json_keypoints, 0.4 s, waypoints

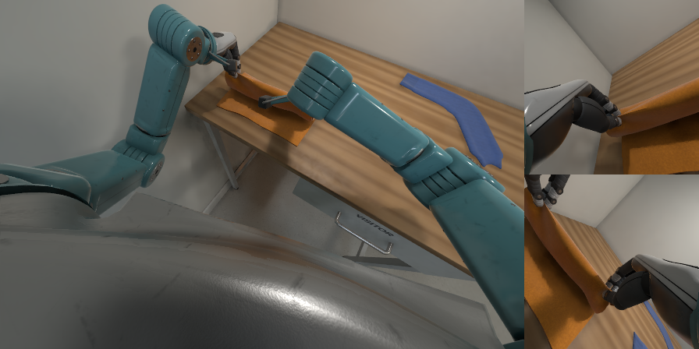R 523 12 943, 25 -7 -96, 97 6 25, 2, tips 16 42 122, 21 59 125, 4 59 125. L 579 235 942, 25 -7 -96, -97 -6 -25, 0, tips 15 -40 125, 22 -54 126, 4 -54 126. Base. Camera 146 18 1285, 39 12 -91, 30 -96 0
{"right": {"points": [492.9, 20.8, 1058.9, 512.7, 11.6, 940.4, 533.8, 12.8, 945.8], "thumb": [16.3, 42.3, 122.0], "index": [20.8, 59.4, 125.2], "middle": [4.5, 58.8, 125.0]}, "left": {"points": [549.0, 243.9, 1057.6, 569.6, 234.4, 939.3, 588.9, 235.6, 944.3], "thumb": [15.3, -40.1, 124.5], "index": [22.0, -53.7, 126.5], "middle": [4.0, -54.0, 125.9]}, "base": [0.0, 0.0, 0.000]}

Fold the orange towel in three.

{"right": {"points": [460.3, 28.2, 1020.0, 489.6, 16.3, 903.8, 508.5, 17.5, 910.2], "thumb": [18.0, 59.5, 114.5], "index": [20.0, 42.4, 118.2], "middle": [4.7, 51.1, 121.6]}, "left": {"points": [517.9, 251.3, 1019.6, 546.8, 239.4, 903.3, 566.3, 240.6, 909.8], "thumb": [18.1, -66.4, 112.5], "index": [19.0, -32.6, 116.6], "middle": [4.9, -44.2, 121.2]}, "base": [0.1, 0.0, 0.000]}
